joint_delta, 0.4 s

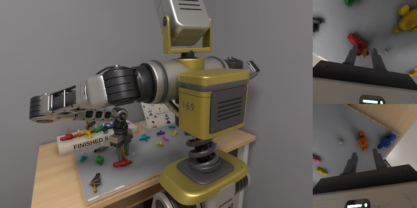R joints 83 72 -124 135 -122 64 -57, 255 -264 69, 0 1 -100, -79 -61 0, 42. L joints 71 44 -105 118 -116 73 110, 329 148 53, 0 0 -100, 50 -87 0, 39. Torso joints 431. Base. Camera -405 377 516, 83 -48 -27, -51 -86 -4

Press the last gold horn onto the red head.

R501500500501500501500500 L551528512553546531505499 B500500500
